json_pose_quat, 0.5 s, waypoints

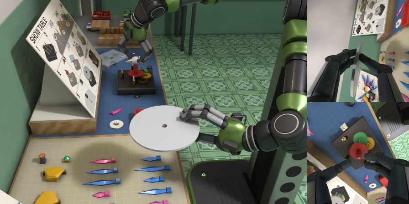R 488 -130 107, 0 0 -100, -86 51 0, 26, tips 0 -22 129, 12 21 130, -12 21 131. L 384 336 177, 88 -45 17, 15 -8 -98, 0, tips 0 9 144, 12 -7 146, -12 -6 146. Base. Camera 528 928 625, -9 -83 -56, -100 9 2
{"right": {"position": [0.488, -0.130, 0.107], "rotation": [0.001, 0.494, -0.869, 0.002], "gripper": 0.026, "thumb": [0.000, -0.022, 0.129], "index": [0.012, 0.021, 0.130], "middle": [-0.012, 0.021, 0.131]}, "left": {"position": [0.384, 0.336, 0.177], "rotation": [0.398, -0.336, 0.549, -0.655], "gripper": 0.000, "thumb": [0.000, 0.009, 0.144], "index": [0.012, -0.007, 0.146], "middle": [-0.012, -0.006, 0.146]}, "base": [0.000, 0.000, 0.000]}

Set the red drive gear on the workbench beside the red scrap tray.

{"right": {"position": [0.489, -0.128, 0.062], "rotation": [0.001, 0.498, -0.867, 0.002], "gripper": 0.027}, "left": {"position": [0.384, 0.335, 0.177], "rotation": [0.398, -0.335, 0.549, -0.655], "thumb": [0.000, -0.016, 0.130], "index": [0.012, 0.020, 0.129], "middle": [-0.012, 0.017, 0.132]}}
